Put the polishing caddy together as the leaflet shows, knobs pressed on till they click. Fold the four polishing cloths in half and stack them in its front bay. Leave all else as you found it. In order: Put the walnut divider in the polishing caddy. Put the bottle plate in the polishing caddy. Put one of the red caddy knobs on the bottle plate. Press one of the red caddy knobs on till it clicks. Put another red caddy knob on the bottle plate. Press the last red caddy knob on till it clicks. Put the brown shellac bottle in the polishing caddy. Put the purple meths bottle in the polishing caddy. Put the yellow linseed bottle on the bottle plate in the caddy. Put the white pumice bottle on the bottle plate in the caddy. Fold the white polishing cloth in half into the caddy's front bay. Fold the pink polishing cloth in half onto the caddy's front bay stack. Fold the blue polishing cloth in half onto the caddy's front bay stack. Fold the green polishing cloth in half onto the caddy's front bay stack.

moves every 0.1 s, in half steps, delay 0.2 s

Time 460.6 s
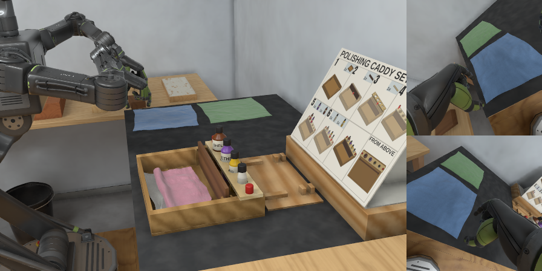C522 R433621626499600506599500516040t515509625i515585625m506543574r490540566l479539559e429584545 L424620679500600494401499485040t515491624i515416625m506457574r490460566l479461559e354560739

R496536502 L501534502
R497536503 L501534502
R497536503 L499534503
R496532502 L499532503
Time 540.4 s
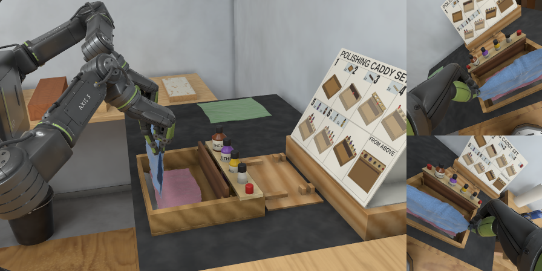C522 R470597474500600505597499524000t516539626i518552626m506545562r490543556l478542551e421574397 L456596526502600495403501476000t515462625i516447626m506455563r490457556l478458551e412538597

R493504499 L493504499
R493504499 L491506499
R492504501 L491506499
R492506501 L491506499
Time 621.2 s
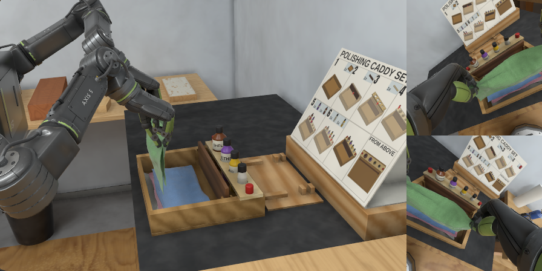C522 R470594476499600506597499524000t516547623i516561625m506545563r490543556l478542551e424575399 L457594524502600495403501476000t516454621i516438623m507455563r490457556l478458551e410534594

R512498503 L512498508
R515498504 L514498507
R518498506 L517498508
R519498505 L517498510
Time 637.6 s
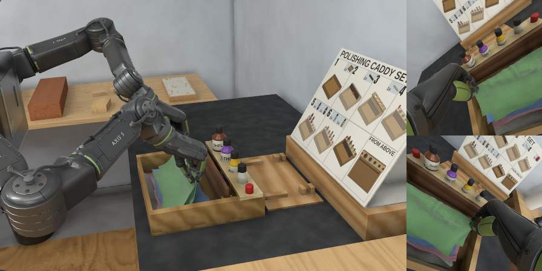C522 R486619480502600506597496524000t516547623i516561625m506545563r490543556l478542551e426586404 L474618530505600495403504475000t516453622i516438624m507455563r490457556l478458551e416549594

R481460495499500503500e499480494 L481462495499500503500
R480458498499500503500e503478497 L481458495499500503500
R480456498e500482496 L481456495
R481456495499500503500e500484496 L481456495
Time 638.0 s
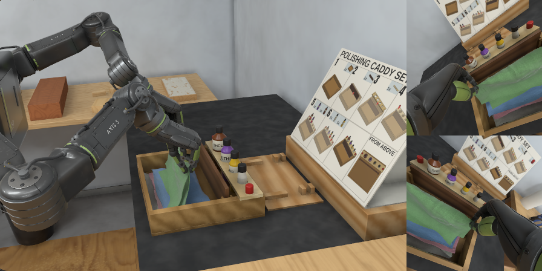C522 R482611479500600506597498524000t516547623i516561625m506545563r490543556l478542551e426582403 L470610528503600495403502475000t516453622i516438624m507455563r490457556l478458551e414544594

R481456497 L481456497
R481458502 L480458500499500503500
R480458504 L480458504
R480460509 L480462509
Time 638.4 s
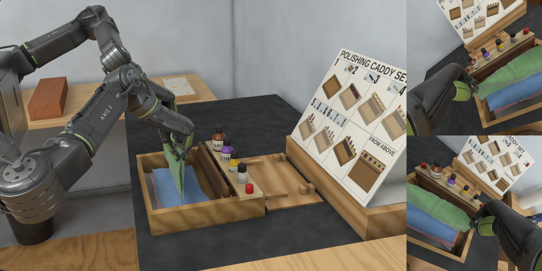C522 R478602478499600505597499524000t516547623i516561625m506545563r490543556l478542551e427579402 L466601527502600494403501475000t516453622i516438624m507455563r490457556l478458551e412539595

R480466513 L480466513
R480472519 L479472518
R479476527 L481478526
R479480533 L481482532
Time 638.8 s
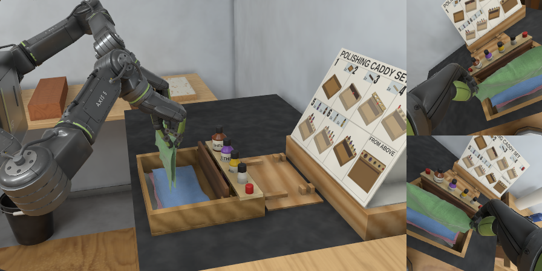C522 R475595480499600505597499524000t516547623i516561625m506545563r490543556l478542551e429576404 L462595530502600494403500475000t516453622i516438624m507455563r490457556l478458551e409535598

R480486539 L479486537
R479490544 L477490543
R477494549 L477494549
R478496555 L477496553
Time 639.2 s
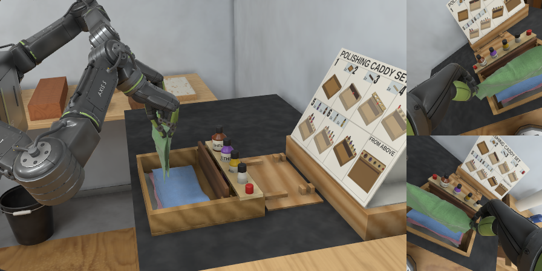C522 R471592488499600505597499524000t516547623i516561625m506545563r490543556l478542551e434575410 L458592537502600494403500475000t516453622i516438624m507455563r490457556l478458551e404535606

R478496560 L475496559
R477496564e531492552 L475498563
R476498567e530488559 L476498567
R475498569e528480560 L475498569
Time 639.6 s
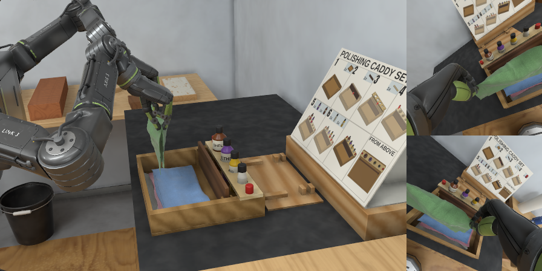C522 R466592500499600505597499524000t516547623i516561625m506545563r490543556l478542551e440574421 L453591550502600494403501475000t516453622i516438624m507455563r490457556l478458551e395537616

R473498570e525474559 L473500570
R472500573e520462561 L472502573
R475498574502500499500e517458560 L474498572
R477498573 L474498572
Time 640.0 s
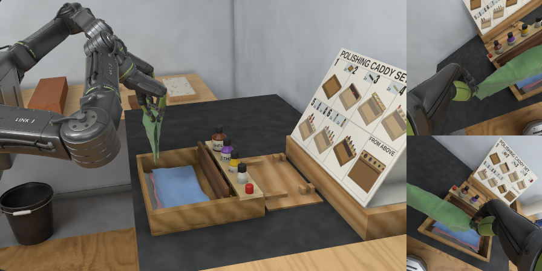C522 R461592516499600505597500524000t516547623i516561625m506545563r490543556l478542551e446568434 L448592565502600494403500475000t516453622i516438624m507455563r490457556l478458551e383541628

R476502571e513486571 L475502569
R475500569e508472569 L475500569
R478500566e503470564 L476502567
R479502563 L477502564
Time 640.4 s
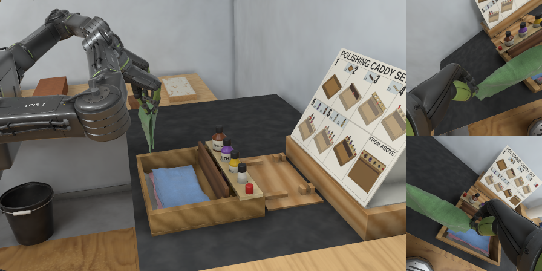C522 R456593531499600505597499524000t516547623i516561625m506545563r490543556l478542551e448562449 L443592581502600494403501476000t516453622i516438624m507455563r490457556l478458551e368547637

R479504559e499490564 L479504559
R480506554e495474554 L482506554
R482506549e493474549 L484508548
R484510544 L484510544
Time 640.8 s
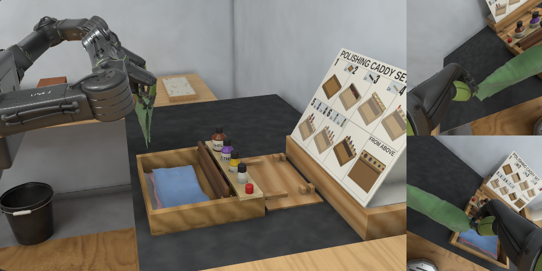C522 R452594545499600505597499524000t516547623i516561625m506545563r490543556l478542551e448558462 L439593594502600494403501476000t516453622i516438624m507455563r490457556l478458551e356554641

R488512538 L486512539
R490512533 L488512533
R489514526 L489514526
R490516522 L492514521
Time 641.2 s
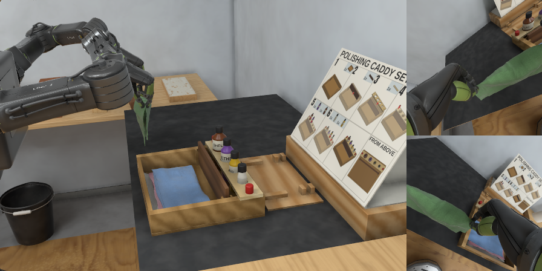C522 R449597554499600505597499524000t516547623i516561625m506545563r490543556l478542551e447557471 L436596603502600494403501475000t516453622i516438624m507455563r490457556l478458551e348559642

R493516518 L493514518
R494516516 L494516516
R495514513 L495516513
R498514510 L495514509
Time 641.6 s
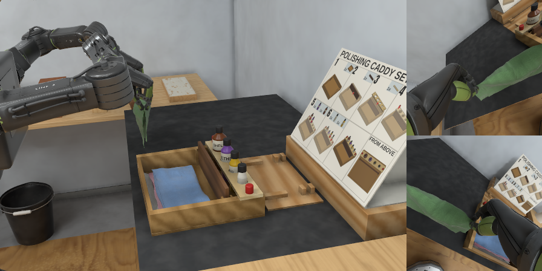C522 R447601559499600506597499525000t516547623i516561625m506545563r490543556l478542551e446559476 L435600608502600494403501475000t516453622i516438624m507455563r490457556l478458551e344562643

R496512506 L496512506
R495512504 L495510504
R497510503 L497510503
R498510501 L497508503
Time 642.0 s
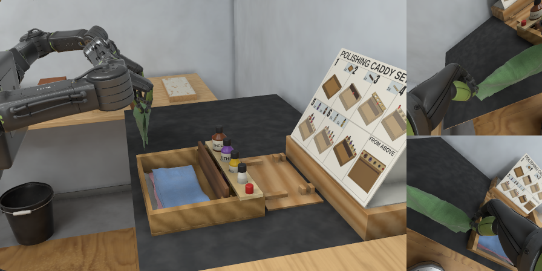C522 R447604561499600506597499524000t516547623i516561625m506545563r490543556l478542551e446561478 L434603610502600494403501475000t516453622i516438624m507455563r490457556l478458551e342564643

R498508501 L498508501
R498506501 L498506501
R497506499 L497506499
R497506499 L497506499
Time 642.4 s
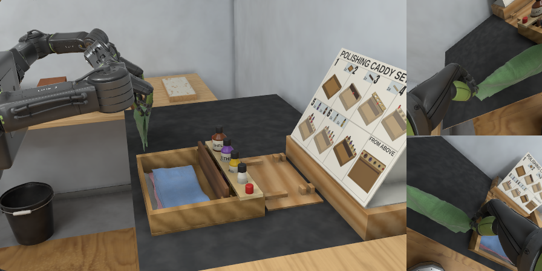C522 R447606562499600506597499524000t516547623i516561625m506545563r490543556l478542551e446563478 L434606611502600494403501475000t516453622i516438624m507455563r490457556l478458551e341565643

R499506498 L499506498
R499504498 L499504498
R498504496 L498502496
R498504496 L498502496
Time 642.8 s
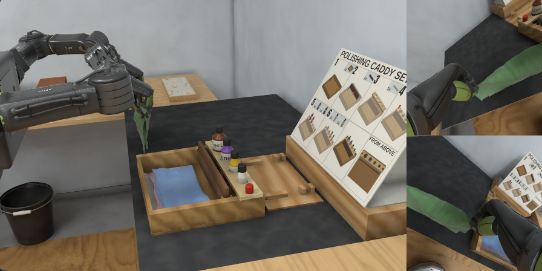C522 R447608562499600506597499525000t516547623i516561625m506545563r490543556l478542551e446564479 L434608611502600494403501475000t516453622i516438624m507455563r490457556l478458551e341565643

R498504496 L498502496
L499502498
R499500498
hold
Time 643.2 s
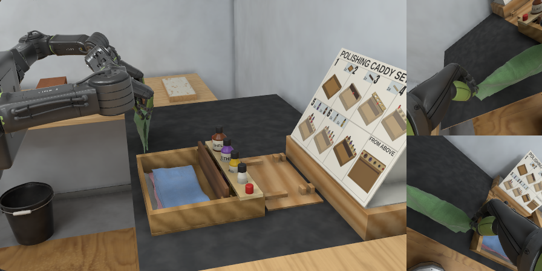C522 R447609562499600506597499525000t516547623i516561625m506545563r490543556l478542551e446564478 L434608611502600494403501475000t516453622i516438624m507455563r490457556l478458551e341565643

hold
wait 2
L498498496
R498498494 L498498494
hold
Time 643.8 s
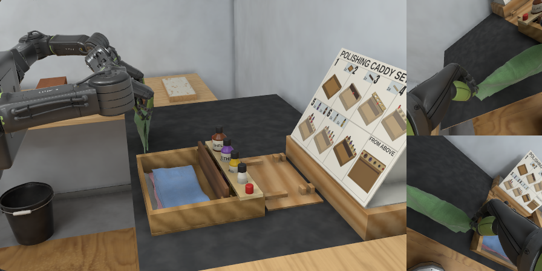C522 R447609562499600506597499524000t516547623i516561625m506545563r490543556l478542551e446564478 L434609611502600494403501475000t516453622i516438624m507455563r490457556l478458551e341565643

R499498494
L498496496
hold
hold
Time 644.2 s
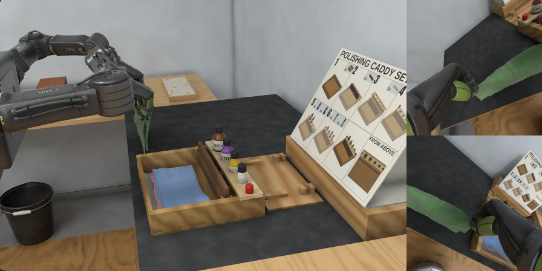C522 R447609561499600506597499525000t516547623i516561625m506545563r490543556l478542551e446564478 L434609611502600494403501475000t516453622i516438624m507455563r490457556l478458551e341565643

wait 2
R499500498 L501502497
R502504499 L501506497
R502508499e500498500 L501508497
R501510497 L502508499
R504510498 L504508498
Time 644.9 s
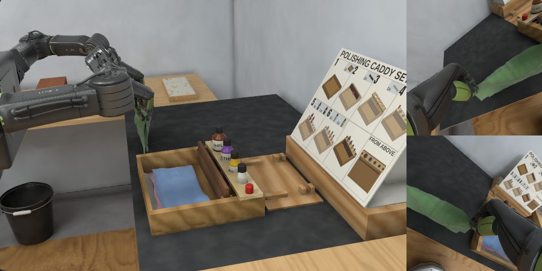C522 R447610561499600506597499525000t516547623i516561625m506545563r490543556l478542551e446565478 L435610611502600494403501475000t516453622i516438624m507455563r490457556l478458551e341565643

R504512498 L504510498
R506512499 L506512499
R511512500 L509514501
R513514501 L513514501
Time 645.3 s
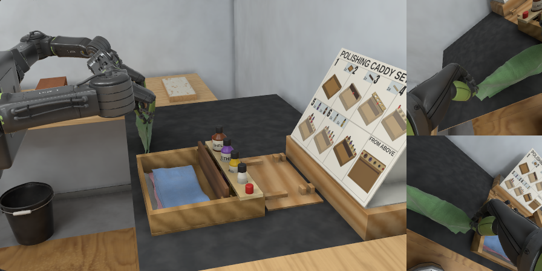C522 R448613562499600506597499525000t516547623i516561625m506545563r490543556l478542551e446566478 L436612611502600494403501475000t516453622i516438624m507455563r490457556l478458551e342565643

R515516500 L516514502
R520516500 L519514503e521490498
R523516503 L523516503502500499500
R528516503 L528516503
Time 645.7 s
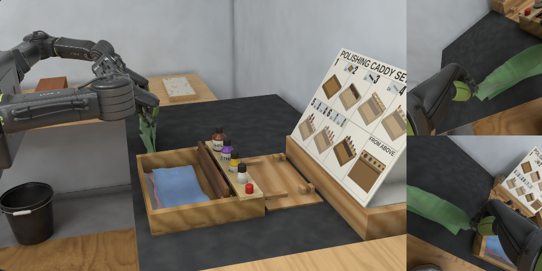C522 R452616562499600506597499525000t516547623i516561625m506545563r490543556l478542551e446568477 L439616612502600494403500475000t516453622i516438624m507455563r490457556l478458551e346564643

R529518503 L528518503
R529520503 L530518504
R530522504 L530520504
R530522504 L530522504
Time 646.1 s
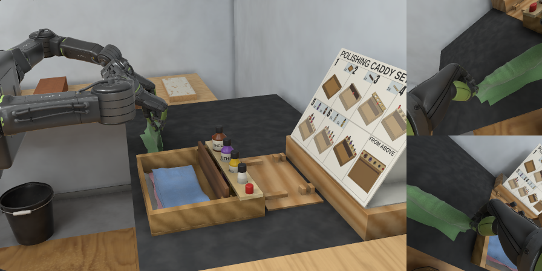C522 R458621564499600506597499525000t516547623i516561625m506545563r490543556l478542551e446571478 L445620613502600494403501475000t516453622i516438624m507455563r490457556l478458551e352563642

R532522504 L531524506
R530524504 L531524506
R529524503e498506510 L530524504
R528524503500500500500e496508511 L528522503e534500492
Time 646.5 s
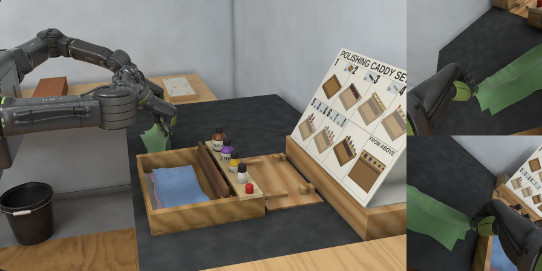C522 R465626565499600506597499525000t516547623i516561625m506545563r490543556l478542551e446574478 L452626615502600494403501475000t516453622i516438624m507455563r490457556l478458551e359563642

R526522504 L526522504500500500500
R523522503 L526520504
R525522502500500500500e494526507 L523522503
R525520502e493532509 L523518503
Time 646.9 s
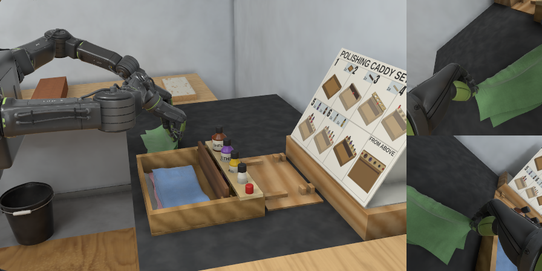C522 R471632567499600505597500525000t516547623i516561625m506545563r490543556l478542551e445576480 L459631616502600494403500475000t516453622i516438624m507455563r490457556l478458551e366563640

R522520501e493526509 L520516502
R518516501 L519516503
R516512502 L518514501
R515510500 L516510502
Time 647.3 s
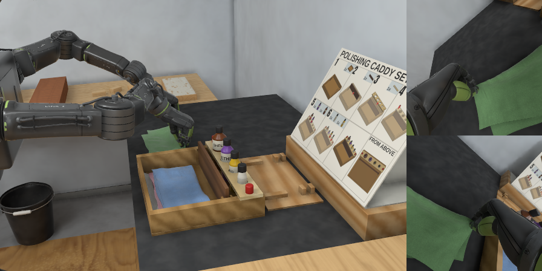C522 R477636568499600505597500525000t516547623i516561625m506545563r490543556l478542551e444581482 L464636617502600494403500475000t516453622i516438624m507455563r490457556l478458551e371564639

R513508501 L513506501
R511506500 L509504501
R508504499 L509504501
R506502499 L506502499
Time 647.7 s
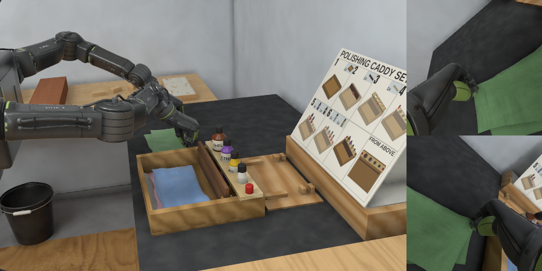C522 R480639568499600505597500525000t516547623i516561625m506545563r490543556l478542551e443583483 L468639618502600494403500475000t516453622i516438624m507455563r490457556l478458551e374565638

R504502500 L506500498
R504500498 L504500500
R504500498
R504500498 L502498499
